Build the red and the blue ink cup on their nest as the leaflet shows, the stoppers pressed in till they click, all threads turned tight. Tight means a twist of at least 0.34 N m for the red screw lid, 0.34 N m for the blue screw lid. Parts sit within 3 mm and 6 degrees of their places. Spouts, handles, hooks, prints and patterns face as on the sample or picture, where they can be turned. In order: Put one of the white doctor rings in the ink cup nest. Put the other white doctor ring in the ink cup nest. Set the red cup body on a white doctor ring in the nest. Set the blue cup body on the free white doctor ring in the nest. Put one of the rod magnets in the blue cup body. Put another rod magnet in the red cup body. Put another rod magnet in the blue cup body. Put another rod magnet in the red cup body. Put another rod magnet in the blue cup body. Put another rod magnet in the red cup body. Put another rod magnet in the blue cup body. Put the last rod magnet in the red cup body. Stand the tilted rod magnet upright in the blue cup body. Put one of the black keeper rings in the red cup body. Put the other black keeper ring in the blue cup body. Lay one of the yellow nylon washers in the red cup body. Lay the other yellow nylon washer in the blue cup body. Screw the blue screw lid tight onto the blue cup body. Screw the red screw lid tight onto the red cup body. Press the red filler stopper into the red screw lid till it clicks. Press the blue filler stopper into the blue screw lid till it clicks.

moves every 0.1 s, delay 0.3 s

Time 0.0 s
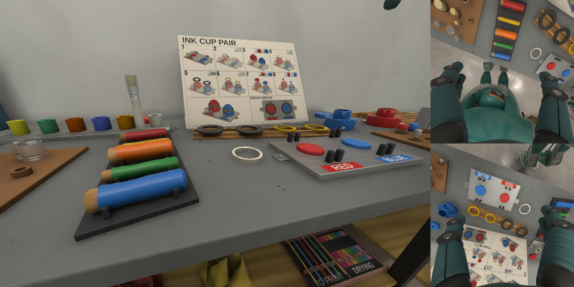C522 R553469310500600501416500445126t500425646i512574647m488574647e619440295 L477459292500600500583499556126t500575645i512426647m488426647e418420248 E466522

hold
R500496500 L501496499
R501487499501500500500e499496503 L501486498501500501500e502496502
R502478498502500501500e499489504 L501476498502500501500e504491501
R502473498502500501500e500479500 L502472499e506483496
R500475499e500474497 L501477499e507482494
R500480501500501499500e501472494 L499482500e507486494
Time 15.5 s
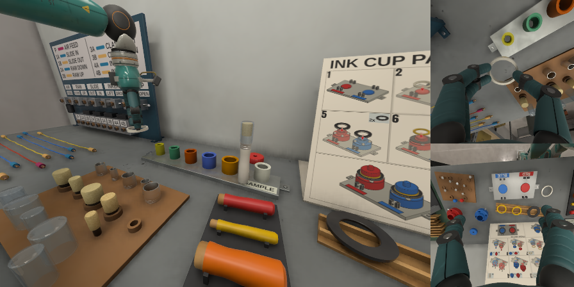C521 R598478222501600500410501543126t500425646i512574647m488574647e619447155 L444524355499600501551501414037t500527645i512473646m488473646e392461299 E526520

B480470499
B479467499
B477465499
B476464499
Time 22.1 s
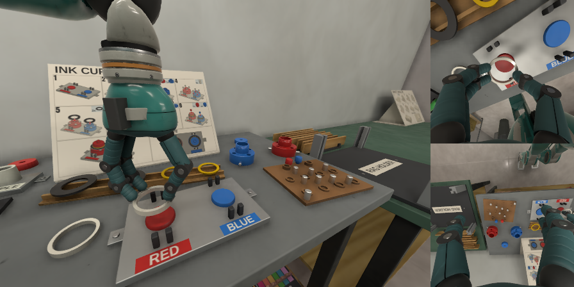C520 R568476297500600501409501460126t500425646i512574647m488574647e630445270 L478536295498600500599502483036t500526645i512473646m488473646e413474258 E477520

hold
L501504501
L503508502
L503511501
L502511501
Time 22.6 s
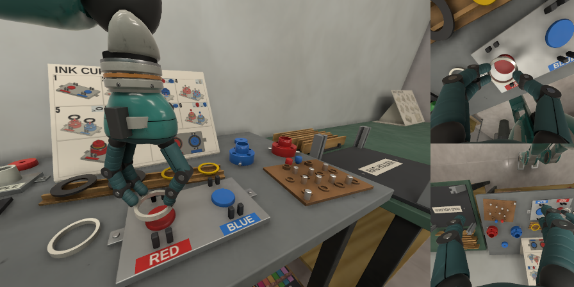C520 R568476297500600501409501460126t500425646i512574647m488574647e630445270 L478537295498600500599502483036t500526645i512473646m488473646e413475258 E477520

L501509501
L501506500
L500504500
L500504500
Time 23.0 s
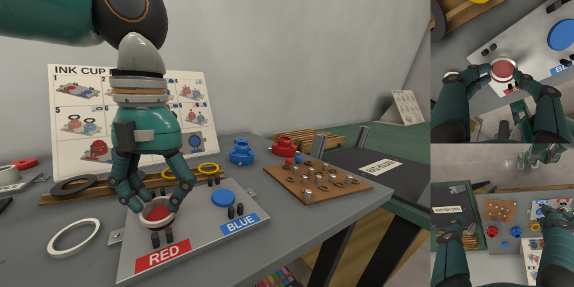C520 R568476297500600501409501460126t500425646i512574647m488574647e630445270 L479541295498600500599502483036t500526645i512473646m488473646e415477258 E477520

hold
hold
hold
L500500500500499500500t500474489i500521493m500521493
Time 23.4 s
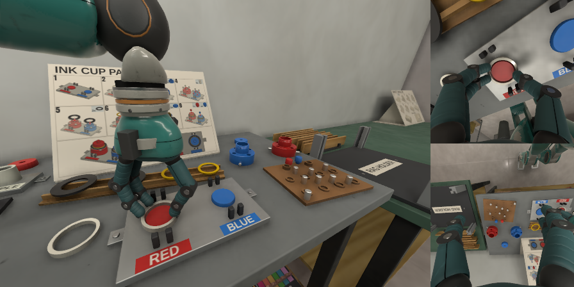C520 R568476297500600501409501460126t500425646i512574647m488574647e630445270 L479544295498600500599502483036t500526645i512473646m488473646e415478258 E477520

Lt500489496i500507497m500508497
Lt500508500i500492500m500492500
Lt500516501i500486500m500486500
L500499500t500518501i500484500m500485500
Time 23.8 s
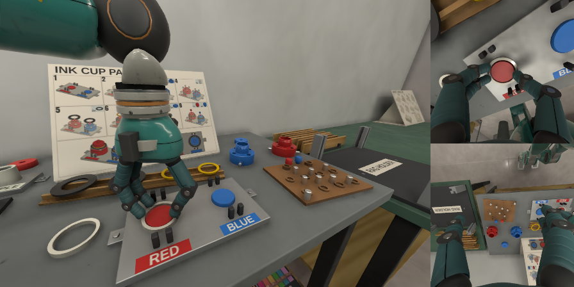C520 R568476297500600501409501460126t500425646i512574647m488574647e630445270 L479544295498600500599502484037t500526645i512473646m488473646e415478258 E477520

L500498500i500491500m500491500
L500494500t500504500i500497500
L500488500
L497479500500499501500t500499500
